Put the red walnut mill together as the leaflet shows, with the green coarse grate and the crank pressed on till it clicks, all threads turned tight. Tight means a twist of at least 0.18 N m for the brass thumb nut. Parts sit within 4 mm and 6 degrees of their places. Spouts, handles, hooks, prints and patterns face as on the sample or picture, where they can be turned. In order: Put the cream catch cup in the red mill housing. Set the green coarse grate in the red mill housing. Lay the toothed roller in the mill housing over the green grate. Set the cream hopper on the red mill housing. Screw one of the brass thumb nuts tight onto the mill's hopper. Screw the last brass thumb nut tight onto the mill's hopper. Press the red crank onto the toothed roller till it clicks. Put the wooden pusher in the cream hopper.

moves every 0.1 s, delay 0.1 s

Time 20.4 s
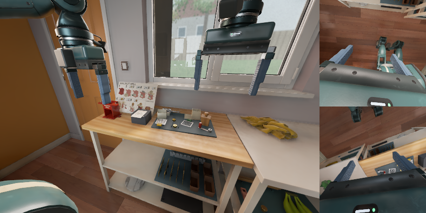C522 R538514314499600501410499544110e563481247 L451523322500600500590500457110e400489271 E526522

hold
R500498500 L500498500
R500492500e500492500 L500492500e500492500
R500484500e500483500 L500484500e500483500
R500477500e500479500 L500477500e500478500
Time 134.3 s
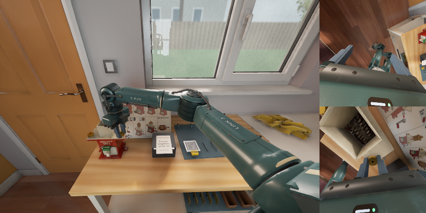C529 R454590347500600501552499586024e526539325 L368521240500600500563500578110e395494176 E479529

R502499498500555501500
R501499498500556501500
R501499498500556501500
R501499498500555502500
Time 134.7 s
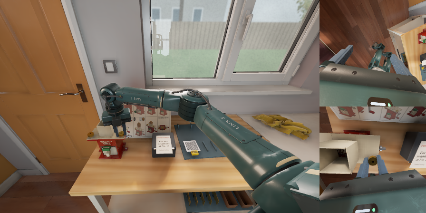C529 R454590347500600502598499519024e526539325 L368521240500600500563500578110e395494176 E479529

R501499498500555502500
R501499498499556502500e503495500
R500499498499556502500
R500499500500483500500e501502500
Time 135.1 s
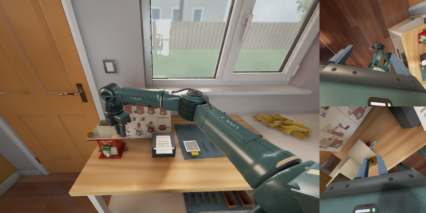C529 R454589347501600502580500441024e526537325 L368520240500600500563500578110e395494176 E479529

hold
hold
hold
hold
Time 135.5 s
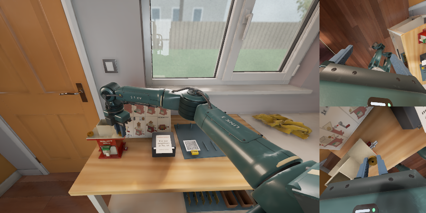C528 R454589347500600502588501453024e526538325 L368520240500600500563500578110e395494176 E479529

R501499500501505499500
R501499500501509499500
hold
R500500500500503500500
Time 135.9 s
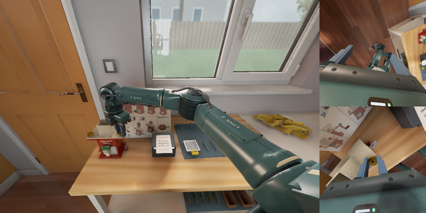C528 R454589347501600502586501448024e526538325 L368520240500600500563500578110e395494176 E479529

R500500500500502500500
hold
R500500500500501500511
hold
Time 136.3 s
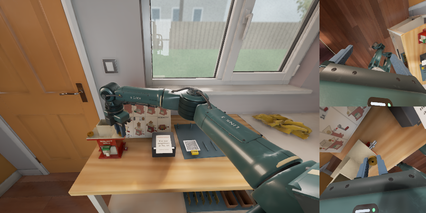C528 R454589347501600502584500446024e526538325 L368520240500600500563500578110e395494176 E479529

R500500500500501500500
hold
R500499500
R501495499
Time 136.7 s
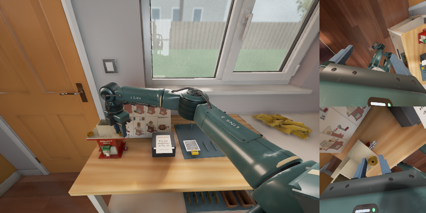C528 R454589347501600502584500446035e526538325 L368520240500600500563500578110e395494176 E479529

R502490499
R509484500500502501500
R519480501501505501500
R533481502501508502500
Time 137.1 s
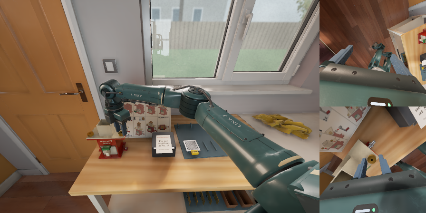C528 R455586347501600502584501445035e528536326 L368520240500600500563500578110e395494176 E479529

R545486503501510504500
R554491503500512504500
R559496503500513504503
R561500503500514505500
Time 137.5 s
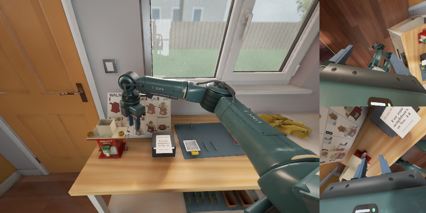C528 R474578348496600504574506433035e548533329 L368520240500600500563500578110e395494176 E479529

R561503503500514505500
R561505503500514504500
R560506503500513504500
R561507503499513504500
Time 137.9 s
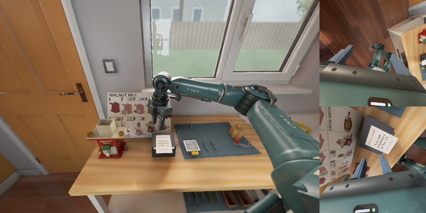C528 R500579349490599507558511419038e577536325 L368520240500600500563500578110e395494176 E479529

R560507503499513505500
R561508503499514505500
R560509503499514505500
R560511503498513504500
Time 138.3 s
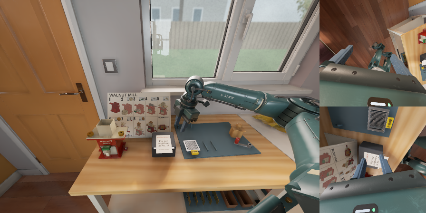C528 R526582350483598509539515409038e601540311 L368520240500600500563500578110e395494176 E479529

R559510504498513504500
R560511504499513505500
R560511503499513505500
R561512503498513505500
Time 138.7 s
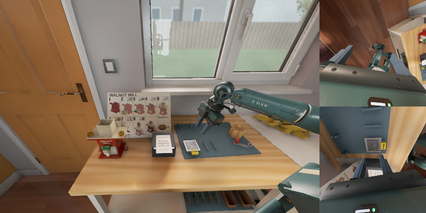C528 R552587351478597510520515403038e617543292 L368520240500600500563500578110e395494176 E479529

R560512503497513505500
R558512503497513505500
R559513503498513505500
R560513503498513506500
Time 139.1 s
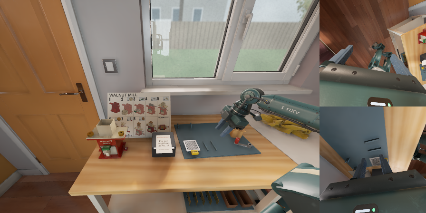C528 R579592353472595512499512401038e624542277 L368520240500600500563500578110e395494176 E479529

R559513503497513506500
R559513503496513505500
R558513503496512505500
R551512503497511505500
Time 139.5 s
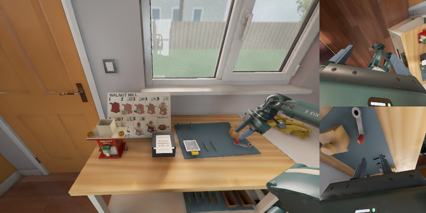C528 R605598354466593514478507403038e626541271 L368520240500600500563500578110e395494176 E479529

R544510503498510504500
R530506501498507502500
R518503501499504501500
R508502501
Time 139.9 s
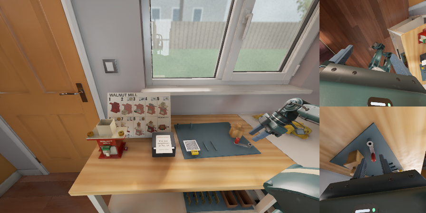C528 R624602355462591516464501407038e625542274 L368520240500600500563500578110e395494176 E479529

hold
R500500500500500500500
hold
R500500500
R500504500
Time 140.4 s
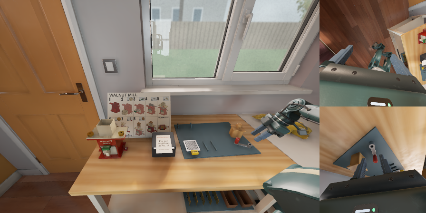C528 R626602355461591516463501407038e625542275 L368520240500600500563500578110e395494176 E479529

R499508500
R499515499500501500500
R499522498500501501500
R500524499500501501500
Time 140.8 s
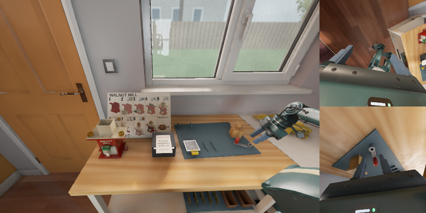C528 R626607354462591517462501407038e625542275 L368520240500600500563500578110e395494176 E479529

R500524499
R499520499
R500515499
R500510500
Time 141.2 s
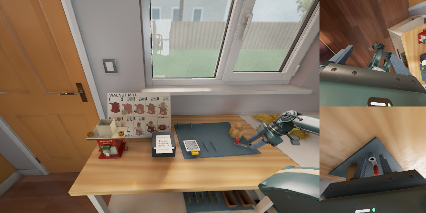C528 R625617354461591517462501408038e624543277 L368520240500600500563500578110e395494176 E479529

R500506500
hold
hold
R500500501500500500472
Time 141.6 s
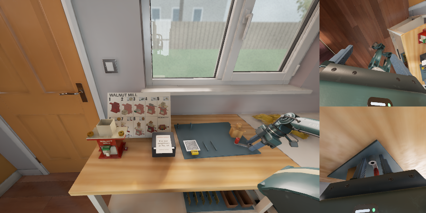C528 R626619354461591517462501408038e624543278 L368520240500600500563500578110e395494176 E479529

hold
R500500500
hold
hold
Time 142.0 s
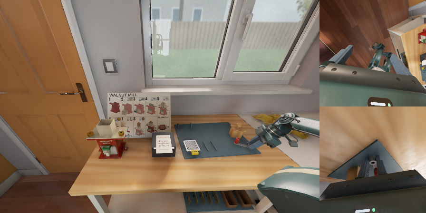C528 R626619354461591517462501408020e624543278 L368520240500600500563500578110e395494176 E479529

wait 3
R500496500
R498491500500499500500
R490485500502494501500
R479482500505487501500
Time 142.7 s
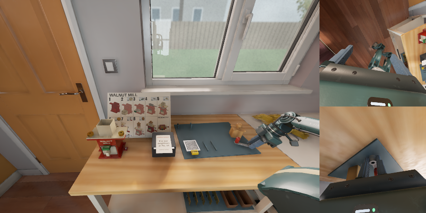C528 R625617354461591517462501407020e624543278 L368520240500600500563500578110e395494176 E479529

R465479500510479501500
R452478499513472502500
R443478499516466502500
R439478500518464503500
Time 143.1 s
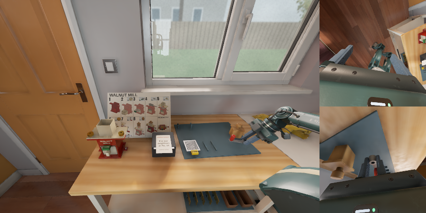C528 R614610354456588517485511402020e625541273 L368520240500600500563500578110e395494176 E479529

R439479500519464503500
R438479499521464503500e500504504
R438480499522465504500e499505507
R438480499523465505500e498504512
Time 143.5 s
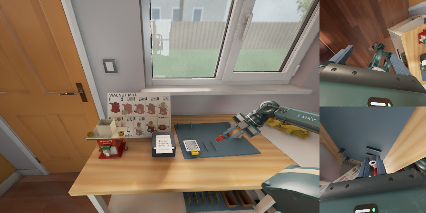C528 R584599354444582514541541418020e625541273 L368520240500600500563500578110e395494176 E479529

R439480499524466504500e495503515
R438480499525467504500
R438481499526468505500
R439482499526469506500
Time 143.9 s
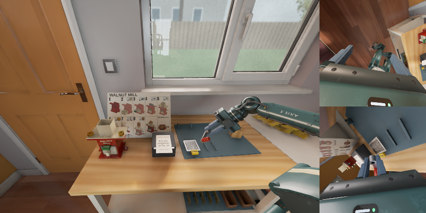C528 R557590354434574510568566468020e623543280 L368520240500600500563500578110e395494176 E479529

R438482499528470506500
R437483499529471506500
R438484499530472506500
R438485499531472506500e479501533
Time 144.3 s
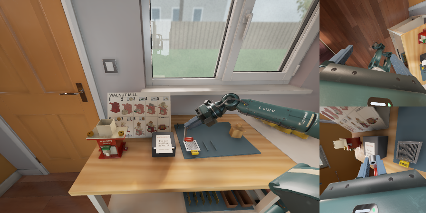C528 R533584353425566507566572522020e618544291 L368520240500600500563500578110e395494176 E479529

R437486499531474507500
R438489499531476507500
R437494499533476508500
R439499500533477508500
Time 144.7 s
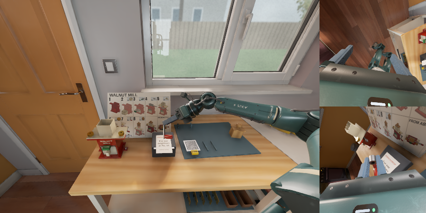C528 R502577353417555503535549579020e607546305 L368520240500600500563500578110e395494176 E479529

R446509500531480508500
R456518500527484507500
R470528500520489505500
R481534500513493503500
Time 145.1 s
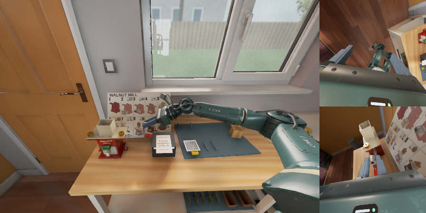C528 R478580353411545499504509599020e593554316 L368520240500600500563500578110e395494176 E479529

R489534500506497502500e488517503
R493529500
R495519501
R495512500
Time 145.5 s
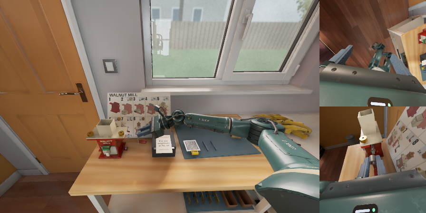C528 R472594353409542499497497600020e588562318 L368520240500600500563500578110e395494176 E479529

hold
R500502500
R500500500
hold
hold
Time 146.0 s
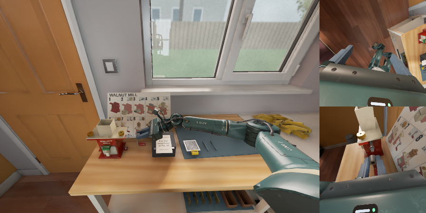C528 R471597353409542499498497600020e586564318 L368520240500600500563500578110e395494176 E479529

R496500500
R492501501499499500500
R489501501
R487501501499500500500
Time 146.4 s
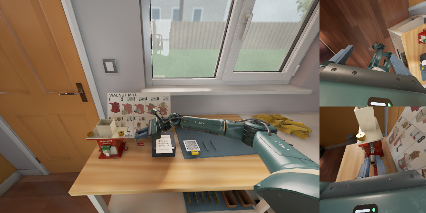C528 R468597353409542498497498600020e584564319 L368520240500600500563500578110e395494176 E479529

R487501500
R490500501
R493500500
R495500500
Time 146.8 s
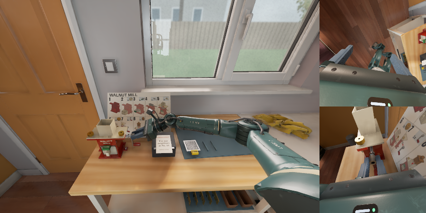C528 R464598353409542497497499600020e580565321 L368520240500600500563500578110e395494176 E479529

hold
hold
hold
R499499500
R497499500
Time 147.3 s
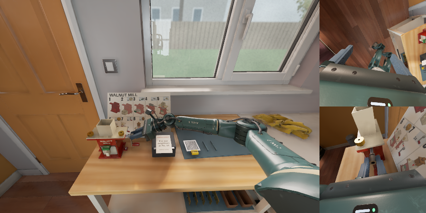C528 R462598353409542498497499600020e579565321 L368520240500600500563500578110e395494176 E479529

R495499500
R494499500
R494500499
R493499499
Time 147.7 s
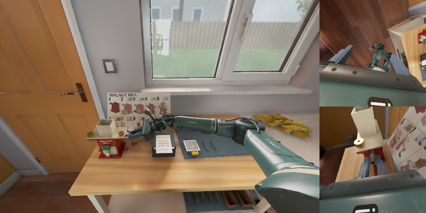C528 R461598353410543498497499600020e577564322 L368520240500600500563500578110e395494176 E479529

R491499499
R489499499
R486499499
R484499499
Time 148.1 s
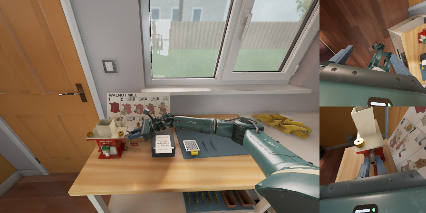C528 R460598354410543497497499600020e576565322 L368520240500600500563500578110e394494176 E479529

R499500500500500500500
hold
hold
R497500499
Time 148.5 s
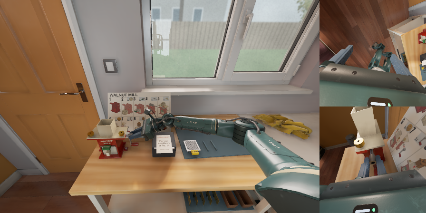C528 R461598354410543498497499600020e578565322 L368520240500600500563500578110e395494176 E479529

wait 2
R498499499500500501500
R499499499
R502499499
R504499499
R506499500
